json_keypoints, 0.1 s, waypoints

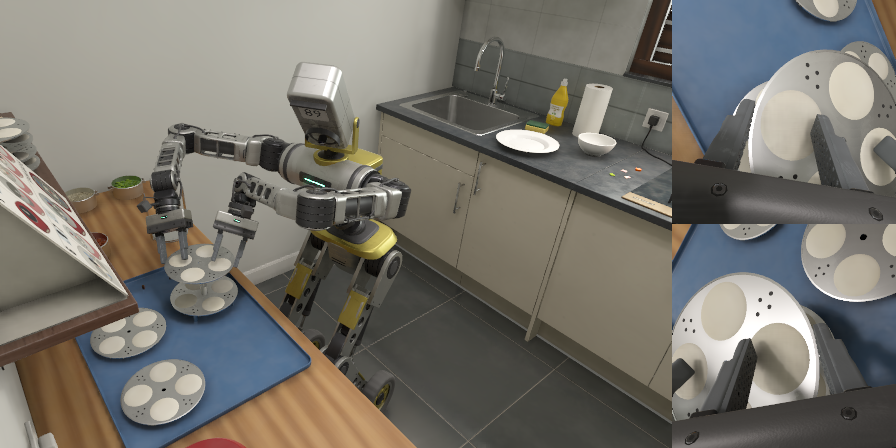R 496 -164 154, 37 54 -75, 55 -78 -29, 49. L 416 -53 154, 63 18 -75, 57 -77 29, 48. Base. Camera 1098 818 931, -68 -51 -52, -61 79 3
{"right": {"points": [451.2, -229.4, 244.0, 476.7, -137.3, 163.8, 514.6, -191.1, 143.6]}, "left": {"points": [340.3, -74.9, 243.9, 435.7, -79.2, 163.6, 396.9, -26.6, 143.7]}, "base": [0.0, 0.0, 0.000]}

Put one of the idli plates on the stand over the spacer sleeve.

{"right": {"points": [446.6, -223.9, 204.1, 472.6, -131.5, 124.8, 509.0, -183.2, 104.3]}, "left": {"points": [340.1, -75.6, 205.9, 435.5, -83.0, 126.4, 399.7, -31.6, 105.9]}}
